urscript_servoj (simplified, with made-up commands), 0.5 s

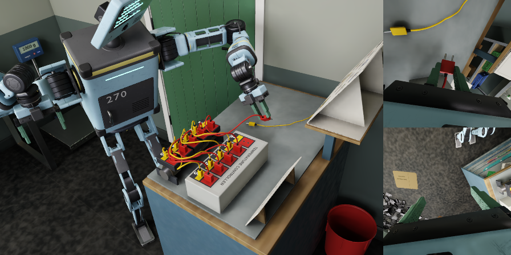R joints 138 77 -80 124 -63 115 -126, 321 -367 310, 0 0 -100, 0 100 0, 110. L joints 124 76 -110 116 60 -63 -19, 522 427 119, 53 13 -84, 77 34 54, 31. Torso joints 450. Base. Camera 1362 -342 936, -71 36 -60, 52 85 -11
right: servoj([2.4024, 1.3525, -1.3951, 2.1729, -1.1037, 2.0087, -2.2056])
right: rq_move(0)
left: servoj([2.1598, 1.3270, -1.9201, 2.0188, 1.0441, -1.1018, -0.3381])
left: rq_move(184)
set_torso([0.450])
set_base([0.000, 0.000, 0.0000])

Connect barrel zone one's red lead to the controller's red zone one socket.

right: servoj([2.4061, 1.3516, -1.3922, 2.1715, -1.1010, 2.0119, -2.2044])
left: servoj([2.2459, 1.2663, -1.8141, 1.7326, 1.8379, -1.0489, -0.8540])
left: rq_move(214)
set_torso([0.449])
